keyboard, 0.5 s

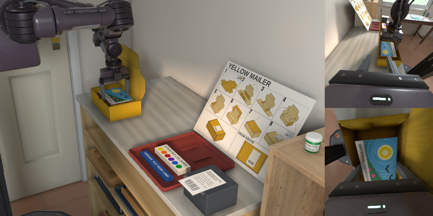R -203 681 1540, 0 100 0, 88 0 47, 100. L -234 555 1749, 41 42 -81, -89 -2 -46, 46. Base. Camera 748, 0 44 90, 100 0 0

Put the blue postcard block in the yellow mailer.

R> f48 x3
